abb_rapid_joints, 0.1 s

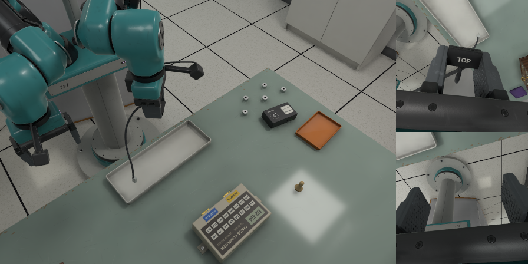R joints -7 29 97 -23 59 20, 627 -279 256, 0 0 -100, 0 -100 0, 94. L joints -32 50 66 -20 75 89, 695 -46 306, 3 4 -100, 76 -65 0, 35. Camera 1106 -239 798, -47 37 -80, 59 81 3
T_ROB_R: MoveAbsJ [-6.9,29.1,97.0,-23.4,58.7,20.1], vmax, fine, tool0;
T_ROB_R: g_MoveTo 94.0;
T_ROB_L: MoveAbsJ [-31.8,50.5,66.1,-20.1,75.2,88.5], vmax, fine, tool0;
T_ROB_L: g_MoveTo 35.4;

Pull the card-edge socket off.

T_ROB_R: MoveAbsJ [-7.0,29.1,97.0,-23.5,58.7,20.1], vmax, fine, tool0;
T_ROB_L: MoveAbsJ [-32.1,46.7,72.5,-18.4,72.8,91.5], vmax, fine, tool0;
T_ROB_L: g_MoveTo 0.5;
